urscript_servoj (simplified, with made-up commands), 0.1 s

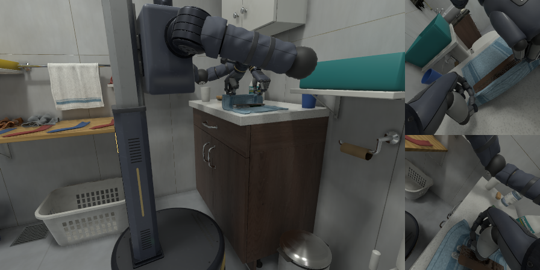R joints 71 27 -75 118 77 -64 0, 380 60 921, 1 4 -100, 4 100 5, 0, tips 17 40 106, 19 53 106, 6 45 63, -10 43 56, -22 41 51. L joints 66 25 -56 82 88 -84 -44, 553 56 916, 0 5 -100, 4 100 5, 0, tips 17 -40 106, 19 -53 107, 6 -45 63, -10 -43 56, -22 -42 51. Torso joints 639. Base. Camera -173 -810 1000, 40 88 -26, 91 -42 -3
right: servoj([1.2378, 0.4632, -1.3104, 2.0643, 1.3406, -1.1104, 0.0083])
right: rq_move(255)
right: set_thumb([0.017, 0.040, 0.106])
right: set_index([0.019, 0.053, 0.106])
right: set_middle([0.006, 0.045, 0.063])
right: set_ring([-0.010, 0.043, 0.056])
right: set_little([-0.022, 0.041, 0.051])
left: servoj([1.1569, 0.4421, -0.9800, 1.4347, 1.5443, -1.4652, -0.7607])
left: rq_move(255)
left: set_thumb([0.017, -0.040, 0.106])
left: set_index([0.019, -0.053, 0.107])
left: set_middle([0.006, -0.045, 0.063])
left: set_ring([-0.010, -0.043, 0.056])
left: set_little([-0.022, -0.042, 0.051])
set_torso([0.639])
set_base([0.000, 0.000, 0.0000])

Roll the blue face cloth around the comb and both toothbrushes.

right: servoj([1.1990, 0.5451, -1.2810, 2.1066, 1.3664, -1.0618, -0.0446])
right: set_thumb([0.019, 0.046, 0.102])
right: set_index([0.020, 0.048, 0.103])
right: set_middle([0.006, 0.044, 0.063])
right: set_little([-0.021, 0.041, 0.051])
left: servoj([1.1902, 0.3922, -1.0154, 1.4205, 1.5018, -1.4840, -0.7137])
left: set_thumb([0.019, -0.047, 0.102])
left: set_index([0.020, -0.047, 0.103])
left: set_ring([-0.010, -0.044, 0.056])
left: set_little([-0.021, -0.041, 0.051])
